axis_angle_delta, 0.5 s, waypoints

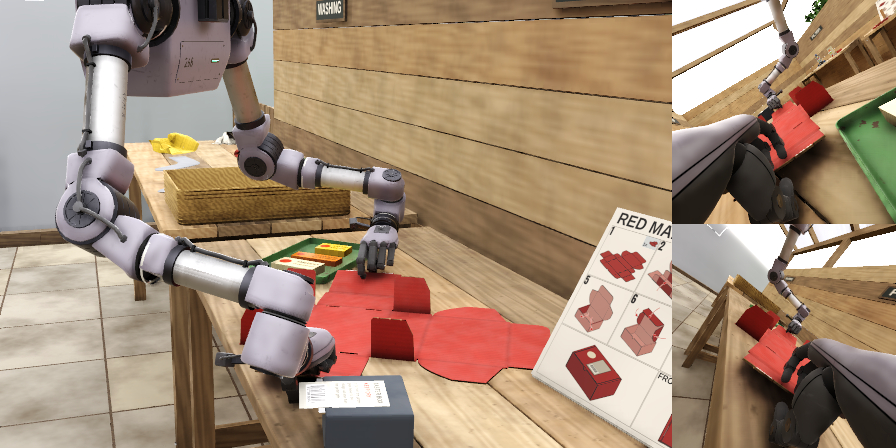R 350 -294 12, 0 43 -90, 0 90 43, 14, tips 16 26 108, 23 68 109, 5 43 74, -11 40 66, -27 37 60. L 350 241 12, 0 -43 -90, 0 90 -43, 14, tips 15 -27 108, 23 -68 109, 5 -43 74, -11 -40 66, -27 -38 59. Base. Camera 653 -1371 523, -22 95 -23, 97 23 1

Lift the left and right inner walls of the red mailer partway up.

right position: -0.1 2.2 0.1; rotation: 0.94 0.33 0.06 0.4; gripper: 1.6; thumb: 0.0 -0.2 0.1; index: 0.0 0.0 0.0; ring: 0.0 0.0 0.0; little: 0.0 0.0 0.0
left position: -0.1 -2.0 0.1; rotation: -0.95 0.27 -0.13 0.4; gripper: 1.7; thumb: 0.0 0.3 0.1; index: 0.1 0.0 0.0; middle: 0.0 0.0 0.0; ring: 0.0 0.0 -0.1; little: 0.0 0.0 -0.1
base: 0.0 0.0 0.0
